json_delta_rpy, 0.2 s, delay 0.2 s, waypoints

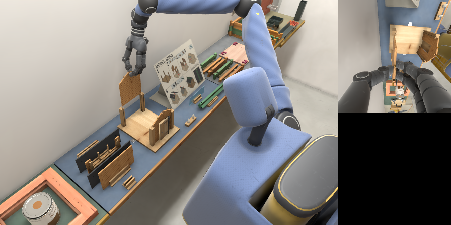R 735 -14 318, -11 33 -94, -98 -20 5, 0, tips 0 -12 176, 15 9 178, -15 9 178. Base. Camera -148 535 1066, 53 -47 -70, -65 -76 2

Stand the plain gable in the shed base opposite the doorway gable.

{"arm": {"position": {"x": 1.3, "y": 1.5, "z": -10.0}, "rotation": {"roll": -0.3, "pitch": -0.7, "yaw": 0.1}, "thumb": {"thumb_x": 0.0, "thumb_y": 25.3, "thumb_z": -13.8}, "index": {"index_x": 0.0, "index_y": -21.1, "index_z": -10.3}, "middle": {"middle_x": 0.0, "middle_y": -19.0, "middle_z": -9.2}}}
